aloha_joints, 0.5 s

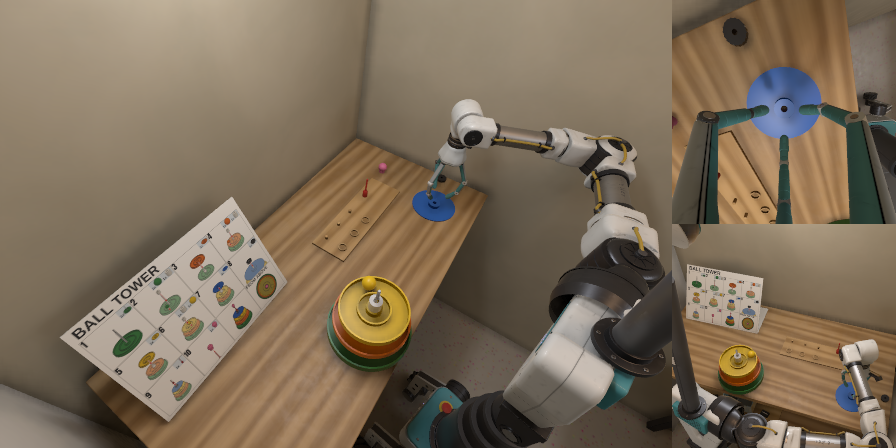R joints 99 72 -87 114 92 -94 -102, 539 -400 66, 0 1 -100, -81 59 1, 53, tips 0 -33 199, 29 17 199, -29 17 199. Torso joints 246. Base. Camera 191 453 862, 45 -47 -76, -68 -73 5
[1.733, 1.265, -1.526, 1.994, 1.608, -1.632, -1.785, 0.30, 0.000, -0.033, 0.199, 0.029, 0.017, 0.199, -0.029, 0.017, 0.199, 0.246, 0.000, 0.000, 0.000]

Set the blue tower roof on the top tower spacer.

[1.712, 1.269, -1.534, 1.994, 1.585, -1.608, -1.789, 0.31, 0.000, -0.033, 0.199, 0.029, 0.016, 0.199, -0.029, 0.017, 0.199, 0.246, 0.000, 0.000, 0.000]
